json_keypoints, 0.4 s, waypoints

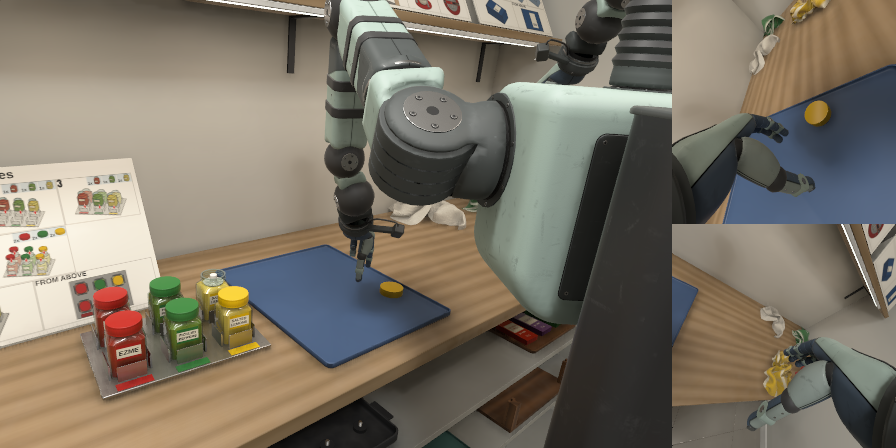R 462 -104 396, 0 0 -100, 100 0 0, 81, tips 13 -10 103, 18 89 104, 3 90 105, -11 90 102. L 451 213 82, -2 0 -100, -96 27 2, 62, tips 13 -2 105, 20 -76 105, 5 -76 105, -8 -34 55. Base. Camera -428 333 485, 94 -6 -33, -4 -100 7
{"right": {"points": [462.4, -103.4, 515.8, 411.9, -103.7, 395.9, 512.5, -103.7, 395.7], "thumb": [12.5, -10.3, 103.3], "index": [17.8, 89.0, 104.3], "middle": [3.3, 89.6, 105.3], "ring": [-10.6, 89.9, 102.2]}, "left": {"points": [453.5, 212.8, 202.0, 411.4, 223.4, 82.8, 490.5, 201.6, 81.2], "thumb": [13.1, -1.6, 104.8], "index": [19.6, -76.5, 105.2], "middle": [4.9, -76.2, 105.0], "ring": [-8.1, -33.8, 55.2]}, "base": [0.0, 0.0, 0.000]}

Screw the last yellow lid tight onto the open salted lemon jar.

{"right": {"points": [462.2, -104.1, 515.6, 411.7, -104.3, 395.6, 512.3, -104.3, 395.5]}, "left": {"points": [488.0, 159.4, 187.9, 446.8, 148.9, 68.4, 526.4, 169.3, 67.4], "thumb": [13.0, -1.7, 104.8], "index": [19.6, -76.7, 105.2], "middle": [4.9, -76.4, 105.0], "ring": [-8.2, -33.7, 54.9]}, "base": [0.1, 0.0, 0.000]}
